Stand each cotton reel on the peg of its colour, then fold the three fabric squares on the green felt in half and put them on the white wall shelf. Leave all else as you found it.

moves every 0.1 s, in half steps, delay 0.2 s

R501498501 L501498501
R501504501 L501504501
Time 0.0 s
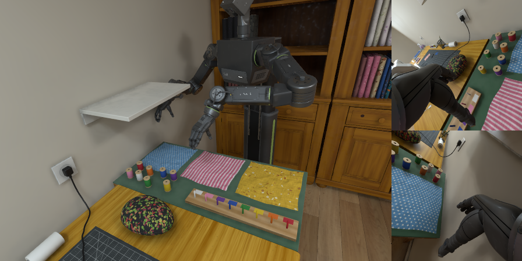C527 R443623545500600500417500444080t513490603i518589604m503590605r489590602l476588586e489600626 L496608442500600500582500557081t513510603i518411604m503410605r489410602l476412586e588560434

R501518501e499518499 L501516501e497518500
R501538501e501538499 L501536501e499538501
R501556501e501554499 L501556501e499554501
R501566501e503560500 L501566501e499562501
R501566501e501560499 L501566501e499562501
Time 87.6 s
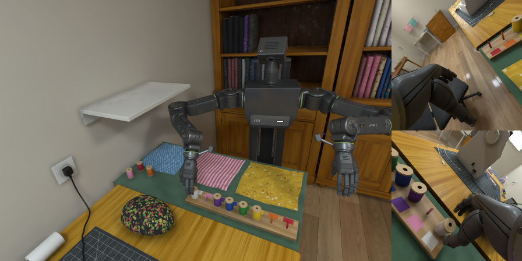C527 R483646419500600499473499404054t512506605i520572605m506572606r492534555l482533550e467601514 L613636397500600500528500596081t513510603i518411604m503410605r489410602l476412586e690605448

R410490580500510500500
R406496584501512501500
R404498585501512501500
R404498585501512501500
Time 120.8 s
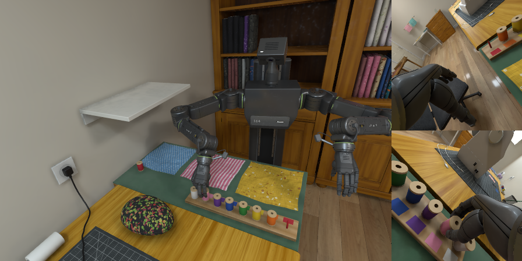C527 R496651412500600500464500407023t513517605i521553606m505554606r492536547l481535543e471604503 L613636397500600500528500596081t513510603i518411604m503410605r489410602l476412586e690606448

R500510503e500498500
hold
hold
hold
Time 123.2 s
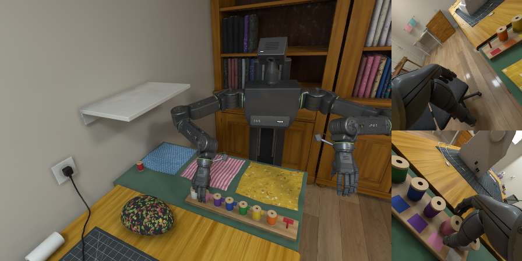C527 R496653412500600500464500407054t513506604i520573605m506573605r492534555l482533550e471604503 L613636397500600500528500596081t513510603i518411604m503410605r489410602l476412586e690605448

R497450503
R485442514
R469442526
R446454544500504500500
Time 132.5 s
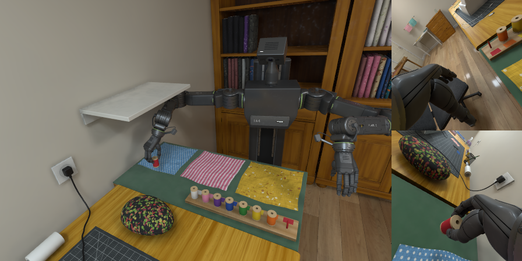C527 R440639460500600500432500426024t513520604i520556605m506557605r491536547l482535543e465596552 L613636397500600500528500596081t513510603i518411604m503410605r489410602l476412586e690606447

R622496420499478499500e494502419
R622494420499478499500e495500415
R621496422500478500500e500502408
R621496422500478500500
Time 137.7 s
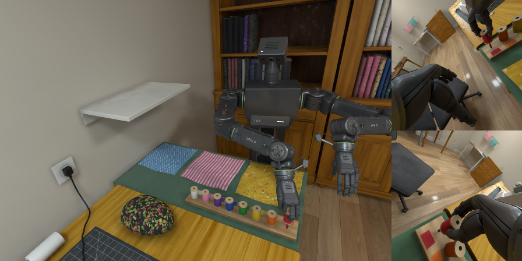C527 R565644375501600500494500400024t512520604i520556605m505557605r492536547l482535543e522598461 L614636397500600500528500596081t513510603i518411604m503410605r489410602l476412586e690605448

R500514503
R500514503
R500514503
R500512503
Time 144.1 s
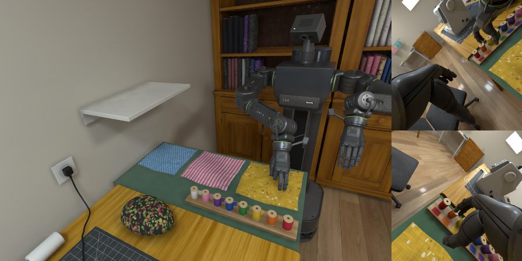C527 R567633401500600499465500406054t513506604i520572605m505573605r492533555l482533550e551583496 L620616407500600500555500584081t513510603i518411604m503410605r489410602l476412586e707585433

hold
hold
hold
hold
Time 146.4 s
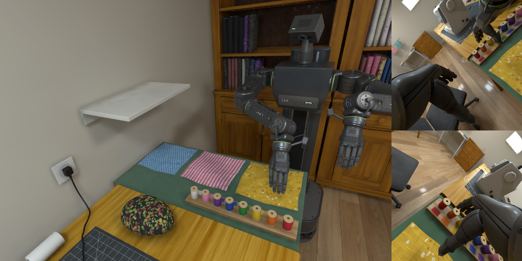C527 R566633401500600499465500406079t513493604i518584605m504586605r490586603l477583588e551583495 L619616407500600500554500584081t513507604i518415605m503414605r490414602l476414587e707585433

R479524568t500505501i500496501m500499500r500499500l500498501 L455544533t500499500i500501500m500501500r500502500l501500500e460490486
R475530585500506500500t500511501i500493501m500496500 L443556541500498500500t500485500i500509500m500506500l501503501e448490482
R472534596501506499500t499500500i500499500m500499500r500499500 L434566547t500501499i500500499m500503500r500502500l500502501e436490480
R472538602501506499500t500497499i500502499 L431570549t500496500i500501500m500502500r500501500l500501501e427488480
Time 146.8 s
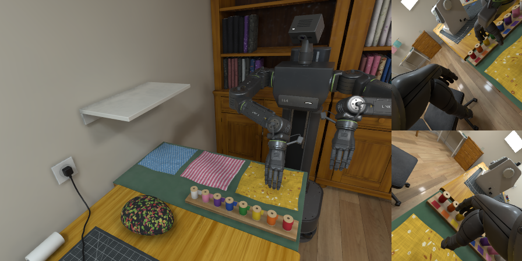C527 R564636408500600499463499407065t513501605i517578606m504580605r490580602l477581589e545584500 L614621411500600500554500584069t513500605i518420606m503419605r490419602l477417589e704585432

R469538605501508499500 L429572549t500507499i500497499m500499500e420486481
R469538605i500502500 L430572551500498500500e414486484
R469538605503508500500 L431574549e407488488
R470538606503508500500 L433574548e406492492
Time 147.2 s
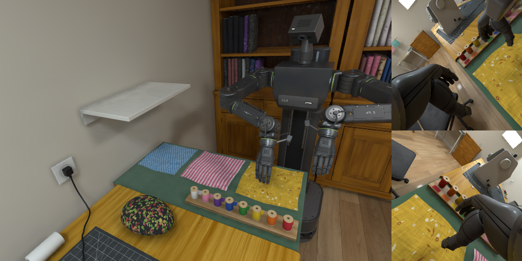C527 R560642423500600499460499408065t513500604i517578605m504579605r490579602l477580590e534586510 L604632418500600501554499584063t513497605i518422605m503421605r490421602l477420590e694583429

R472544602 L440582541499498501500t500501500e411510498
R473550598500506500500 L453590535
R477560581 L468594524
R485566557 L484588515
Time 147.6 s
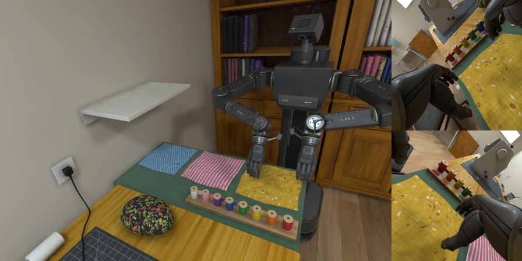C527 R554649440500600499456500410066t513500604i518579606m504579605r490579602l477580590e524589524 L593646425500600500552500585066t513500605i518421605m503421605r490421602l477420590e677583427

R493562534 L494576508
R498554515 L500558503
R498536507 L501538501
L501520501
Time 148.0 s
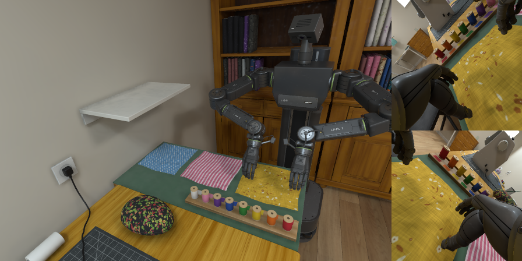C527 R552658447500600499455499411066t513500604i517579606m504579605r490579602l477580590e522593530 L590657427500600500552500585066t513500605i518421605m503421605r490421602l477420590e673589428

R501508501
hold
L501500501
hold
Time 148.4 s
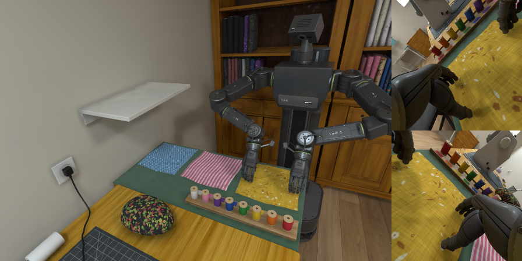C527 R552661447500600500455500411066t513500604i517579606m504579605r490579602l477580590e522596530 L590661427500600500552500585066t513500605i518421605m503421605r490421602l477420590e673592429

R501498501
hold
hold
R503498500 L501496501
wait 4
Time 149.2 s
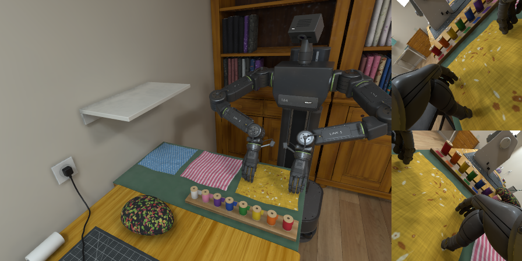C527 R552661447500600500455500411066t513500604i517579606m504579605r490579602l477580590e522596530 L590661427500600500552500585066t513500605i518421605m503421605r490421602l477420590e673592429

R501500501 L501500501
R501502501 L501502501
R501504501 L501506501
R501506501 L501506501
R501506501 L501506501
R501508501 L501506501
R501506501 L501506501
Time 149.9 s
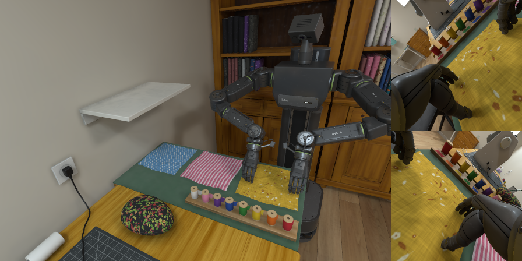C527 R552662447500600500455500411066t513500604i518579606m504579605r490579602l477580590e523596530 L590662427500600500552500585066t513500605i518421605m503421605r490421602l477420590e673592429

R501506501
R500506500 L501504501
R500506500 L501504501
R501508501 L501506501
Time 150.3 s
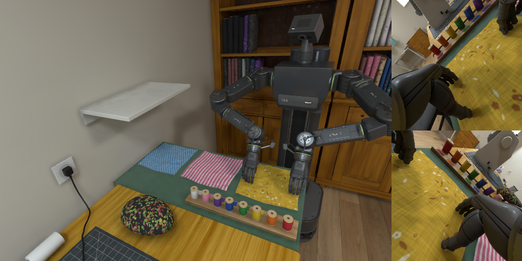C527 R552663447500600500455500411066t513500604i518579606m504579605r490579602l477580590e523597530 L590663427500600500552500585066t513500605i518421605m503421605r490421602l477420590e673593429

L501506501
R500506503 L501506501
Rm499501501
hold
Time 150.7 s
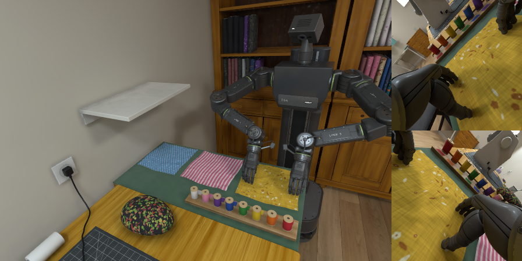C527 R552664447500600499455499411066t512500604i517579606m504578605r490579602l477580590e523598529 L590664427500600500552500585066t513500605i518421605m503421605r490421602l477420590e672594429

hold
Rt500502501i500498500m500499501r500498500l500498501 Lt500498500i500502501m500503501r500502500
Rt500507501m500498500r500495500l500495502 Lt500492501i500506501r500507500l500505502
Rt501513500i500495500m500497500r500495500 Lt501484500i500510500m500505500l500506502
R500504503t501520500i500493501m500495500 L501506501t501478499i500512500m500507500
Rt501528498i500489501m500492500 L500506500t501473497i500512499m500509499
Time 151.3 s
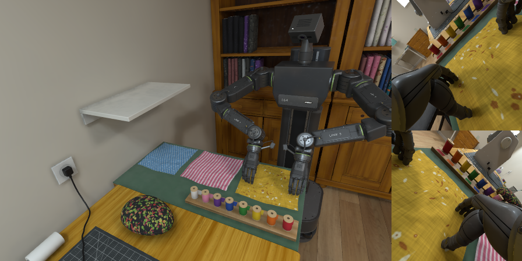C527 R552664447500600499455499411065t512500605i517578606m504578605r490577602l477578590e523598529 L590664427499600500552501585064t513499605i518423606m503421605r490423602l477421590e672594429

Rt502533494i500485499m500489499r500498500l500498500 Lt502471495i500513499m500511499r500504500l500504500
R499506499t502530493i500485498m500491499r500496500l500496500 L500504497t502479496i500509499r500505500l500505500
Rt501516495i500485497m500489499r500491500l500491500 Lt501495499i500502500m500502500r500503500l500503500
Rt499479504i500499500m500500501r500496500l500498500 Lt499516503i500493501m500497501r500498500l500498500
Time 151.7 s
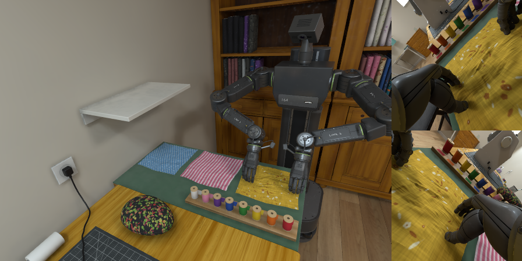C527 R552663447500600499455499411037t513521604i518571606m504571605r490573602l477575592e523597530 L591664427500600500553500585035t513480604i518436605m503430604r490428602l477427592e672594429

Rt498470505i500507500m500507501r500503500l500504500 Lt499524503i500489501m500494501r500496500l500496500
R501498501500500500500i500509500r500506500 L501498501500500500500i500488501r500496500l500498500
Rt499484501i500508500m500507501 Lt499515500i500489499l500499500
Rt500486500i500503500m500505500 Lt499511500i500491499l500498500
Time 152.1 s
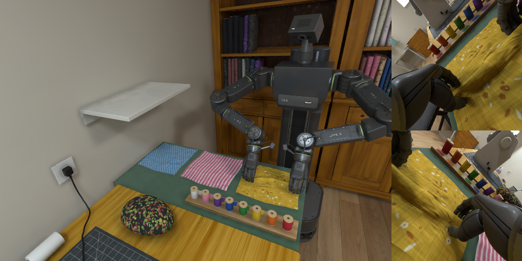C527 R552664447500600499455499411033t513521604i518567605m504567605r490568602l477571592e523598530 L590664427499600500553501585036t513481604i518436605m503430605r490429602l477428592e673594429

Rt500489500i500499500m500502500 Lt499508499i500493499
Rt500490500m500502500 Li500501500
Rm499500500 Lt500499500m500498500
Rt500498500 Lt500496500
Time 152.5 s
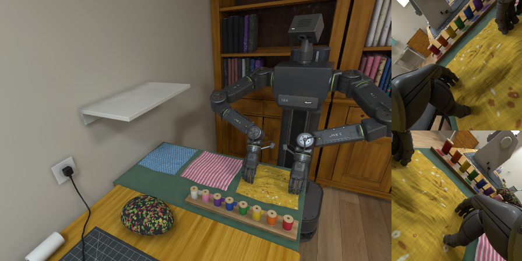C527 R552663446500600499455499411055t513506604i518574605m503573605r490573602l477574592e523597529 L590664427499600500553500585058t512497604i518424605m503429605r490427602l477425592e673594429

R501502501497500503500t500504500m500499500 L501502501499500501500i500502500
R501504501494500503500t500505500 L501504501
R500508503493500504500t500506500 L501508501
Rt500507500 L500510500497500500500
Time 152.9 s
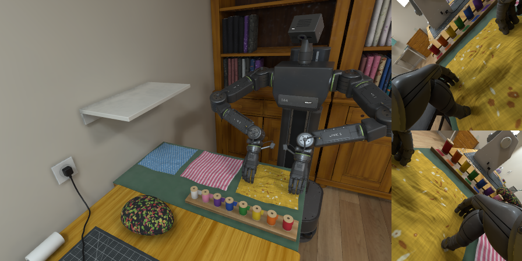C527 R552664447500600499455499411060t513501604i518573605m503574605r490573602l477574592e523598530 L590664427499600500553501585056t512495604i518427605m503427605r490427602l477425592e673594429

L500508500t501500501m500501501
R500508500497500503500t501508500
Rt501509500 L500508500499500501500
Rt500506501i500499500r500497500l500497500 L500508500t501499500i500501500r500502500l500503500
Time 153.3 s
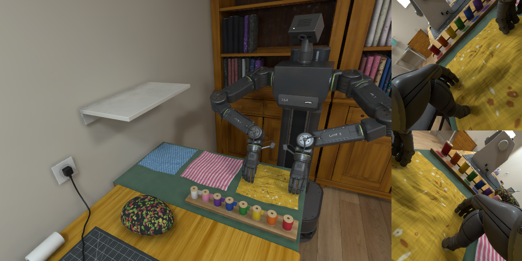C527 R552663447498600496455496411059t512502604i518573605m503573605r490573602l477574592e523598530 L590664427499600499552502585055t512494604i518427605m503427605r490427602l477425592e672594429

Rt501513500i500494500m500497500r500494500l500494500 Lt501492500i500505500m500502499r500506500l500507500
R499506499t501504500i500499500m500499500r500498500l500499500 L501506501t501483499i500509500m500504499
Rt501516500i500494500m500497500r500497500l500498500 Lt502477497i500511499m500506499
Rt501506501i500498500m500499500r500501500l500501500 Lt502480498i500508500r500503500l500502500
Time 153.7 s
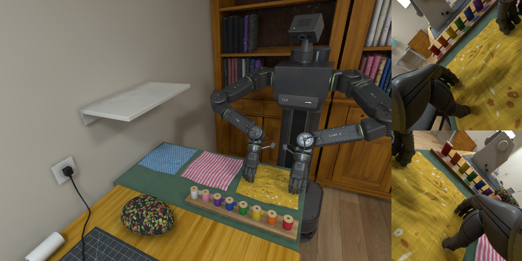C527 R553663447498600496455496411056t512502604i518570605m503572605r490569602l477570592e523598530 L590664427499600499552502585052t512494604i518430605m503428605r490431602l477430592e672594429

Rt501516500i500493500m500496500r500496500l500495500 Lt501501500i500494500m500498500r500496500l500495500
Rt501506500i500503500m500501500r500503500l500503500 L499504496t501508501i500491501m500497501r500496500l500495500
R500500500500500500500t501508500m500501500 L500500500500500500500t501510501
Rt501509500 Lt501510500
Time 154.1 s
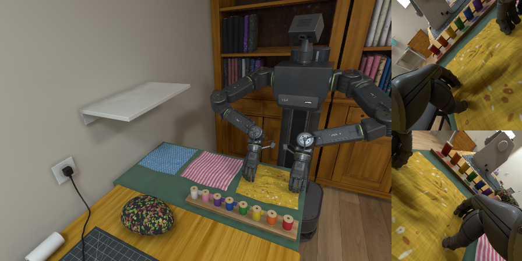C527 R553663447498600496455496411052t512502604i518566605m503569605r490567602l477569592e523598530 L590664427498600499552502585042t512486604i518432605m503430605r490430602l477428592e673594429

Rt501510500 Lt501510500
Rt501510500 Lt501510500
Rt501509500
Rt501507500
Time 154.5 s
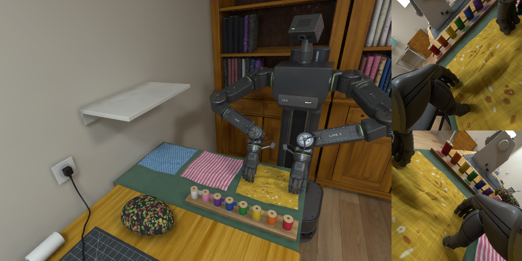C527 R552663447498600497455496411051t512506604i518570605m503571605r490571602l477573592e523598530 L590664427499600499552501585052t513493604i518430605m503429605r490429602l477427592e673594429

hold
Lt500501500
Rt500502501 Lt500499500
R500502500 L501502501
R500504500500500500500t500501500 L501504501t500498500
R500506500t501500500 Lt499497500m501502499
Rt500499500 L500506500
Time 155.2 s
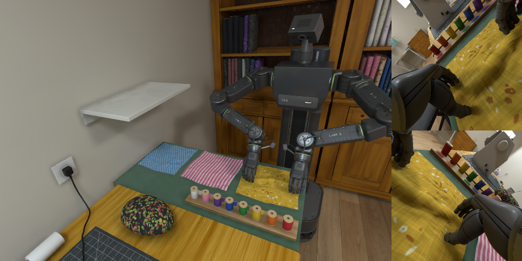C527 R552663447498600496455496411046t513511605i518570605m503571605r490571602l477573592e523598530 L590664427499600499552502585054t513496604i518430605m503428605r490429602l477427592e673594429

L500506500t499496500
R501506501500500500500t500498500
Rt500504500i500495500m500495500r500495500l500496500 Lt500495500m499499501
R501508501
Ri500495500m500495500r500495500 Lt500494501
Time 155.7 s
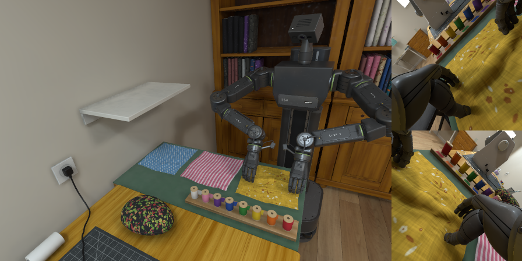C527 R552663447498600496455496411047t513511605i518570605m503571605r490571602l477573592e523598530 L590664427499600500553501585053t513495604i517430605m504430605r490429602l477427592e673594429

Rt500504500i500495500m500495500r500495500l500497499 Lt500494500
Ri500495500m500495500r500495500l500497500 Lt500493500
R499506499t500504500i500495500m500495500r500495500l500496500
Rt501505500i500495500m500495500r500495500l500495500 Lt500493500
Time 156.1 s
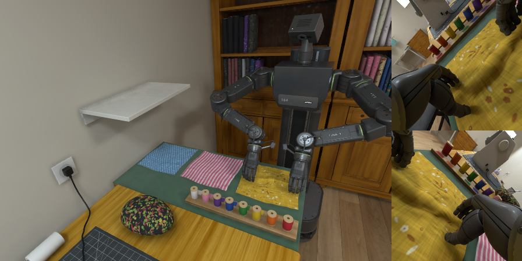C527 R553663447499600497456496411039t512512605i518564605m503564605r490565602l477567592e523598530 L590664428499600499553501585052t512494605i518429605m503430605r490429602l477427592e673594429

Ri500495500m500495500r500495500 L501504499t500492500
Ri500495500m500495500r500495500l500496500
Rt500506500i500495500m500495500r500495500l500495500
Rt500502500i500495500m500495500r500495500l500495500 L500506497t501492500
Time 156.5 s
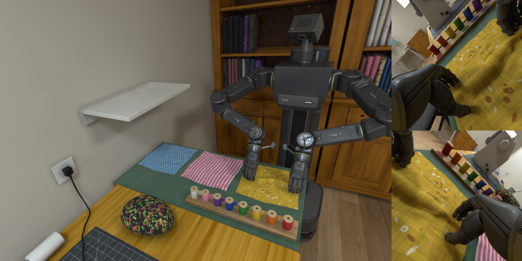C527 R553663447499600497456497410033t512512605i518558605m503559605r490559602l477563592e523598530 L590664428499600499553501585052t512494604i518429605m503429605r490429602l477427592e673594429

Ri500495500m500495500r500495500l500495500 Lt501491500
Ri500495500m500495500r500495500l500495500
Ri500495500m500495500r500495500l500495500 L500504497
R499508501i500495500m500495500r500495500l500494500 Lt501490500
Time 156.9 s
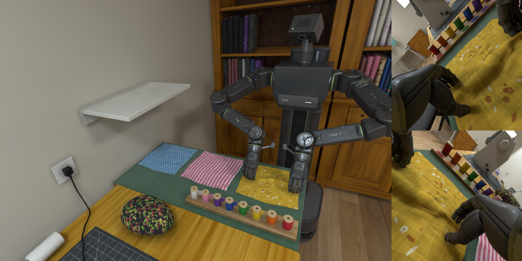C527 R553663447499600497456496411027t512512605i518551605m503552605r490552602l476556592e523598530 L590664428499600499553501585052t512494605i518429605m503429605r490429602l477427592e673594429

Ri500495500m500495500r500495500l501494500
Ri500494500m500494500r500495500l501494500
R499506501i500494500m500494500r500495500l500494500
Ri500494499m500494500r500494500l500495500 Lt501491499
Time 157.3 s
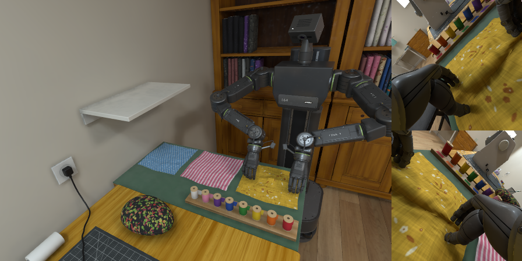C527 R553663447499600497456496411022t512512605i518547606m503547606r490547602l476550592e523598530 L590664428499600500553501585051t512493605i518429605m503429605r490429602l477427592e673594429

Rt500507499i500498499m500498499r500494500l500494500 L500506497
Rt502523495i499491496m500496497l500495500
Rt504539488i498484492m501492495
R500506500t506546479i497481489m501489494 L501504499
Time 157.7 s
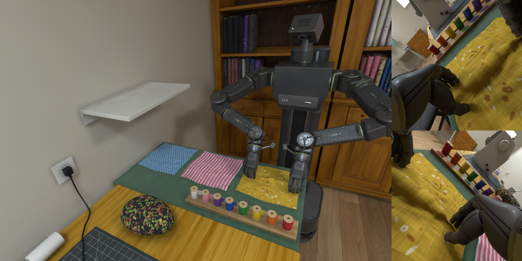C527 R553663447499600497456496411015t512512605i518540605m503540606r490540603l477543592e523598530 L590664428499600499553501585048t513490604i518429605m503430605r490429602l477427592e673594429

R500504500500500500500t505535482i497484490m501490496 Lt501495500
R501504501 L501504499m500499500
R501504501i497483489m501492496 Lt501496500
R501506501t507529482
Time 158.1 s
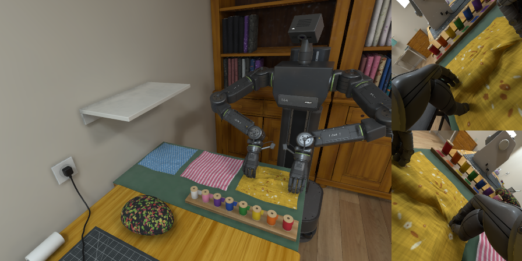C527 R552664447499600497455496411000t511533601i517534602m504535603r490538602l476540592e523599530 L590664428499600499553501585048t513490604i518429605m503430605r490429602l477427592e673594429

R500500500m501492495 L500500500500500500500t501497500
Rt507529482
Lt501498501
hold
Lt501499501
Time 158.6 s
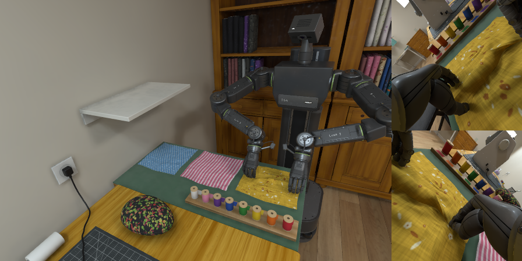C527 R552664447499600497455497411000t511535601i517534603m504535603r490538602l476540592e523599530 L590664428499600500553501585048t513489604i518429605m503429605r490429602l477427592e673594429

Rt507528483 Lt501499500
R501496504t506524487i498488493m501496497r499503500l499503500 L500496500499498501500t501506500i500495500m500495500r500494500l500495499
R503488506500502500500t503507497i500505500m499511502r499512501l498511501 L497490500496498501500t501511500i500492500m500492500r500492500l500493498
R501486507t502484503i501523503m500525502r499522501l499524501 L497488500494496503500t500512499r500493500
Rt502476504i501528502m500525503r500521500l501524500 Lt499507499
Ri500519501m501516500r501514499l502514499 Lm500499500
